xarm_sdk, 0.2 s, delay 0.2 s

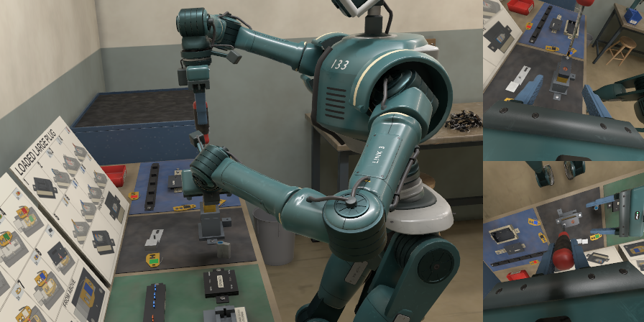R 412 -37 281, -3 -1 -100, 5 100 -2, 29. L 412 59 132, 0 -82 -57, -100 -1 1, 77. Base. Camera 451 1126 554, -10 -94 -31, -99 12 -4
right.set_servo_cartesian([412.4, -37.3, 280.8, -179.1, -1.5, 177.0])
right.set_gripper_position(223)
left.set_servo_cartesian([411.5, 59.0, 132.4, 179.4, -55.1, -89.1])
left.set_gripper_position(593)
base.move(0.0, 0.0, 0.0)

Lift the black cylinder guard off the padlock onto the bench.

right.set_servo_cartesian([411.7, -37.6, 281.1, -178.7, -1.3, 122.6])
right.set_gripper_position(0)
left.set_servo_cartesian([411.3, 59.0, 132.3, 179.4, -55.1, -89.1])
base.move(-0.2, 0.1, 0.0)
